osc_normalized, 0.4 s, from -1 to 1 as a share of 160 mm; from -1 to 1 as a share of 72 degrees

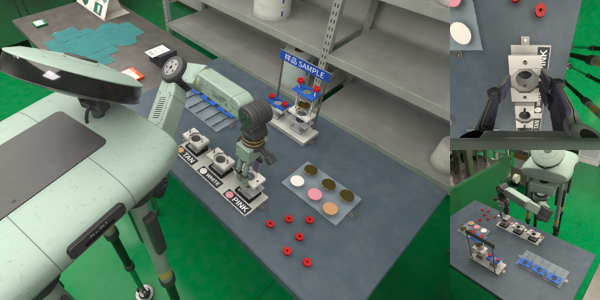R 447 -228 114, 0 0 -100, -98 21 0, 53. Base. Camera -110 -538 899, 55 40 -73, 59 -81 0

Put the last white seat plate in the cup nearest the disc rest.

[-0.005, -0.004, -0.014, 0.000, 0.000, 0.000, 0.24, 0.000, 0.000, 0.000]
